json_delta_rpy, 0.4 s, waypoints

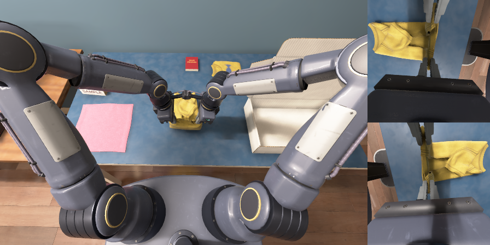R 403 -62 119, 4 22 -97, 100 -2 3, 6. L 404 42 120, 3 -22 -97, -100 1 -3, 7. Base. Head 0 60. Camera 39 0 736, 49 0 -87, 0 -100 0

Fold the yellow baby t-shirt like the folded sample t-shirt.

{"right": {"position": {"x": 50.1, "y": -0.2, "z": 15.4}, "rotation": {"roll": 0.0, "pitch": 1.5, "yaw": 0.0}, "grip": 0.07}, "left": {"position": {"x": 49.5, "y": -0.1, "z": 15.5}, "rotation": {"roll": 0.0, "pitch": 1.3, "yaw": -0.1}}, "base": {"forward": 0.2, "left": -0.1, "turn_left": 0.0}}
